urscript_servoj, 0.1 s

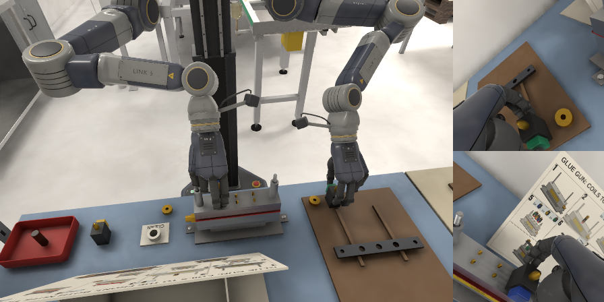R joints 23 85 -96 97 47 -77 80, 526 -40 995, 1 -2 -100, 100 0 1, 61, tips 15 9 125, 24 84 125, 7 85 126, -10 41 64, -22 39 57. L joints 64 80 -114 103 37 -45 63, 502 259 899, 2 0 -100, -100 2 -2, 44, tips 15 -16 125, 24 -74 126, 7 -75 126, -10 -40 66, -21 -39 60. Torso joints 631. Base. Camera 920 -44 1483, -72 5 -69, 11 99 -4
servoj([0.4045, 1.4856, -1.6754, 1.6967, 0.8218, -1.3452, 1.4033]) # right
rq_move(94) # right
set_thumb([0.015, 0.009, 0.125]) # right
set_index([0.024, 0.084, 0.125]) # right
set_middle([0.007, 0.085, 0.126]) # right
set_ring([-0.010, 0.041, 0.064]) # right
set_little([-0.022, 0.039, 0.057]) # right
servoj([1.1220, 1.3919, -1.9947, 1.7970, 0.6541, -0.7938, 1.1064]) # left
rq_move(139) # left
set_thumb([0.015, -0.016, 0.125]) # left
set_index([0.024, -0.074, 0.126]) # left
set_middle([0.007, -0.075, 0.126]) # left
set_ring([-0.010, -0.040, 0.066]) # left
set_little([-0.021, -0.039, 0.060]) # left
set_torso([0.631])
set_base([0.000, 0.000, 0.0000])

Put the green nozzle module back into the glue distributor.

servoj([0.4059, 1.4863, -1.6744, 1.6965, 0.8230, -1.3448, 1.4015]) # right
rq_move(96) # right
set_thumb([0.015, 0.010, 0.125]) # right
set_middle([0.007, 0.084, 0.126]) # right
set_ring([-0.010, 0.040, 0.066]) # right
set_little([-0.021, 0.039, 0.058]) # right
rq_move(183) # left
set_thumb([0.016, -0.031, 0.122]) # left
set_index([0.023, -0.067, 0.124]) # left
set_middle([0.006, -0.066, 0.123]) # left
set_ring([-0.010, -0.040, 0.064]) # left
set_little([-0.021, -0.039, 0.058]) # left
set_base([0.000, 0.000, 0.0002])
